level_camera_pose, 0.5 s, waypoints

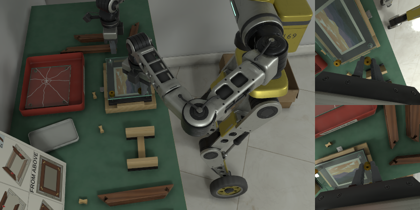R -168 869 940, 0 100 0, -3 0 100, 19. L -57 870 731, -1 100 0, 83 0 -56, 19. Base. Camera 1834, 0 80 61, 100 0 0
R458717485500600500497500600019 L486718433499600500583500444019 B500500500

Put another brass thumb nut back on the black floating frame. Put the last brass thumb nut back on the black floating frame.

R454721479500600500451500587000 L491721440500600500600500503000
